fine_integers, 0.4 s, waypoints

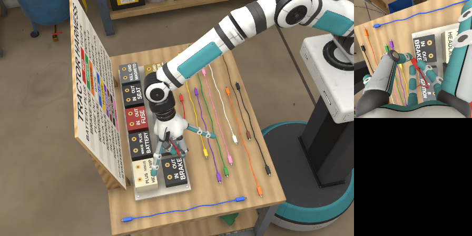R 673 196 131, -15 35 -92, 38 -84 -38, 20, tips 0 -18 147, 112 -36 129, 12 14 147, -12 14 147, -111 -36 130. Base. Camera 731 747 1171, -6 -55 -84, -98 18 -5
67273,19623,13115,-26919,-5726,1081,2024,0,-1763,14658,11236,-3628,12927,1164,1413,14726,-1165,1427,14704,-11138,-3643,13050,0,0,0

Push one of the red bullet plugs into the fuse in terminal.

69894,14908,15179,-27831,-9486,990,560,0,-1755,14657,11244,-3623,12921,54,1314,14280,-68,1327,14307,-11330,-3722,12848,-2,-15,1
